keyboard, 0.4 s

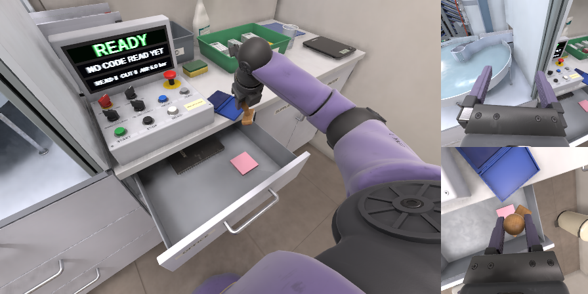R 68 315 425, 2 91 42, 89 -21 41, 29. L -355 9 50, -30 7 95, 94 16 29, 68. Camera 1163, 0 77 64, 100 0 0

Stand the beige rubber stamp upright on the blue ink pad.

R> a48 r11 w75 i5 e9 j12 x29
